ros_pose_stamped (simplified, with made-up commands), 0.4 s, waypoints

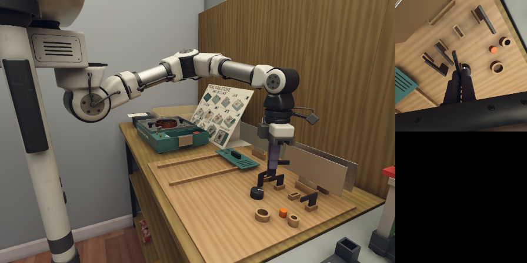R 624 -367 961, 0 -1 -100, -58 -82 1, 4. Base. Camera 139 -685 1217, 56 78 -29, 81 -58 1
pose: {position: {x: 0.6239, y: -0.3666, z: 0.9608}, orientation: {x: 0.953, y: -0.303, z: -0.001, w: 0.005}}
gripper: {position: 0.0038}
base: {forward: 0.0000, left: 0.0000, turn_left: 0.000}

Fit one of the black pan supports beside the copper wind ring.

pose: {position: {x: 0.6178, y: -0.1978, z: 0.9779}, orientation: {x: 0.944, y: -0.330, z: -0.001, w: 0.007}}
gripper: {position: 0.0000}
base: {forward: -0.0002, left: 0.0002, turn_left: 0.000}
